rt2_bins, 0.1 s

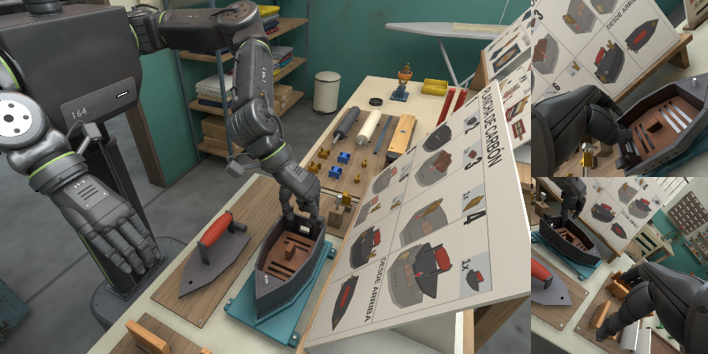R 453 -245 204, 0 0 -100, 100 -1 0, 81, tips 13 -10 103, 18 89 104, 3 90 105, -11 90 102, -24 88 86. L 633 -19 127, 3 -1 -100, -100 1 -3, 16, tips 12 -20 105, 13 -59 105, 6 -37 62, -8 -34 55, -18 -33 50. Base. Camera 773 -391 533, -39 69 -61, 88 47 -4

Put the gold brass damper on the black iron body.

0 128 128 128 128 128 128 0 128 128 128 128 128 128 128 128 128 128 128 128 128 128 128 132 146 128 128 129 129 207 128 128 128 128 128 128 128 128 128 128 128 128 128 128 128 128 128 128
